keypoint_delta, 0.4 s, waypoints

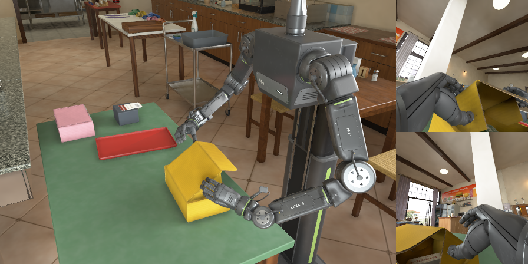R -37 640 1154, 17 40 -90, -67 -63 -40, 49, tips 14 9 104, 18 71 105, 3 71 105, -10 71 102, -23 72 93. L 46 673 919, -49 22 84, 73 64 26, 40, tips 12 -14 105, 18 -65 106, 4 -68 106, -11 -72 102, -23 -61 92. Base. Camera 796, 0 46 89, 100 0 0

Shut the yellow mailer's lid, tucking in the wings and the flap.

R546397452448585576448586540t498494500i500505500m500504500r500505500l500505498 L500500501497497498503504500t501501500i500502500m500503500r500501500l500500500 B500500500
